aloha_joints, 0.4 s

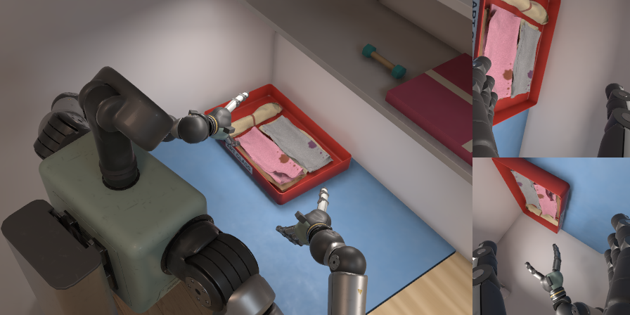R joints -1 54 -4 137 -54 -18 -68, 467 -147 229, 54 63 -56, -79 14 -60, 126, tips 0 -76 145, 23 74 147, 0 74 147, -23 74 147. L joints 38 55 -63 129 9 -78 -110, 596 216 247, 87 12 -49, 48 6 87, 126, tips 0 75 145, 23 -74 147, 0 -74 147, -23 -74 146. Torso joints 796. Base. Camera -283 -606 1349, 50 47 -73, 69 -73 1
[0.670, 0.954, -1.103, 2.258, 0.159, -1.368, -1.926, 1.00, 0.000, 0.075, 0.145, 0.023, -0.074, 0.147, 0.000, -0.074, 0.147, -0.023, -0.074, 0.146, -0.026, 0.950, -0.073, 2.387, -0.938, -0.319, -1.182, 1.00, 0.000, -0.076, 0.145, 0.023, 0.074, 0.147, 0.000, 0.074, 0.147, -0.023, 0.074, 0.147, 0.796, 0.000, 0.000, 0.000]

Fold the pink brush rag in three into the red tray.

[0.852, 0.988, -1.324, 2.290, 0.185, -1.411, -1.825, 1.00, 0.000, 0.076, 0.145, 0.023, -0.074, 0.147, 0.000, -0.074, 0.147, -0.023, -0.073, 0.147, -0.149, 0.984, 0.030, 2.405, -0.892, -0.253, -1.223, 1.00, 0.000, -0.075, 0.145, 0.023, 0.074, 0.147, 0.000, 0.074, 0.147, -0.023, 0.073, 0.147, 0.796, 0.000, 0.000, 0.000]
